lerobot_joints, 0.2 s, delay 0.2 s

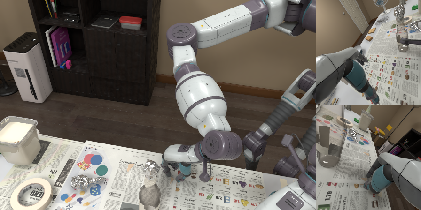R joints 104 21 -96 90 50 -107 139, 754 -57 21, 1 -1 -100, 37 -93 1, 6, tips 21 39 153, 24 77 155, 9 54 93. L joints 60 18 -7 112 17 -102 13, 764 247 175, 0 0 -100, -100 0 0, 119, tips 21 13 152, 30 -130 154, 6 -130 154. Torso joints 406. Camera 1120 289 766, -47 -60 -65, -81 58 5
{"right_j1.pos": 103.6, "right_j2.pos": 21.4, "right_j3.pos": -95.7, "right_j4.pos": 90.5, "right_j5.pos": 49.8, "right_j6.pos": -107.4, "right_j7.pos": 138.6, "right_grip.pos": 5, "right_thumb_x.pos": 21.3, "right_thumb_y.pos": 39.3, "right_thumb_z.pos": 152.9, "right_index_x.pos": 23.6, "right_index_y.pos": 77.3, "right_index_z.pos": 154.6, "right_middle_x.pos": 8.7, "right_middle_y.pos": 54.5, "right_middle_z.pos": 92.8, "left_j1.pos": 60.1, "left_j2.pos": 18.0, "left_j3.pos": -6.6, "left_j4.pos": 111.7, "left_j5.pos": 17.3, "left_j6.pos": -102.1, "left_j7.pos": 12.7, "left_grip.pos": 100, "left_thumb_x.pos": 21.4, "left_thumb_y.pos": 13.5, "left_thumb_z.pos": 151.9, "left_index_x.pos": 30.0, "left_index_y.pos": -129.6, "left_index_z.pos": 153.6, "left_middle_x.pos": 5.8, "left_middle_y.pos": -130.1, "left_middle_z.pos": 154.5, "t1.pos": 405.5}

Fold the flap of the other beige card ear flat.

{"right_j1.pos": 103.7, "right_j2.pos": 20.6, "right_j3.pos": -95.8, "right_j4.pos": 89.6, "right_j5.pos": 51.1, "right_j6.pos": -108.5, "right_j7.pos": 140.9, "right_grip.pos": 0, "right_thumb_x.pos": 22.3, "right_thumb_y.pos": 44.7, "right_thumb_z.pos": 151.8, "right_index_x.pos": 24.1, "right_index_y.pos": 72.8, "right_index_z.pos": 153.6, "right_middle_x.pos": 8.7, "right_middle_y.pos": 53.9, "right_middle_z.pos": 87.9, "left_j1.pos": 60.2, "left_j2.pos": 18.0, "left_j3.pos": -6.6, "left_j4.pos": 111.7, "left_j5.pos": 17.3, "left_j6.pos": -102.2, "left_j7.pos": 12.7, "left_grip.pos": 100, "left_thumb_x.pos": 21.3, "left_thumb_y.pos": 13.5, "left_thumb_z.pos": 151.9, "left_index_x.pos": 30.0, "left_index_y.pos": -129.6, "left_index_z.pos": 153.6, "left_middle_x.pos": 5.8, "left_middle_y.pos": -130.1, "left_middle_z.pos": 154.5, "t1.pos": 404.9}
